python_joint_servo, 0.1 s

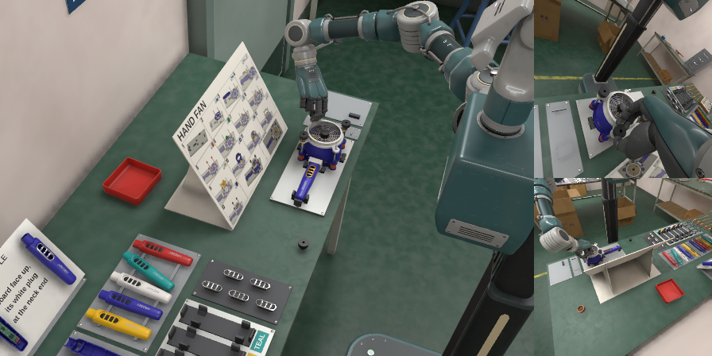R joints 77 59 -100 58 122 -95 -136, 470 -408 858, 0 -1 -100, -65 76 0, 18, tips 15 30 124, 24 64 126, 6 63 125, -10 40 59, -21 40 53. Torso joints 714. Base. Camera 181 906 1963, 21 -66 -72, -94 -35 5
arm.servo_j([1.352, 1.025, -1.743, 1.011, 2.125, -1.659, -2.367])
arm.gripper.move(0.018)
arm.move_thumb(0.015, 0.030, 0.124)
arm.move_index(0.024, 0.064, 0.126)
arm.move_middle(0.006, 0.063, 0.125)
arm.move_ring(-0.010, 0.040, 0.059)
arm.move_little(-0.021, 0.040, 0.053)
torso.move(0.714)
base.move(0.000, 0.000, 0.000)

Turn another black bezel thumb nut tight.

arm.servo_j([1.330, 1.153, -1.727, 1.114, 2.269, -1.432, -2.035])
arm.gripper.move(0.003)
arm.move_thumb(0.017, 0.043, 0.121)
arm.move_index(0.023, 0.056, 0.124)
arm.move_middle(0.006, 0.057, 0.123)
arm.move_ring(-0.010, 0.041, 0.057)
arm.move_little(-0.021, 0.041, 0.052)
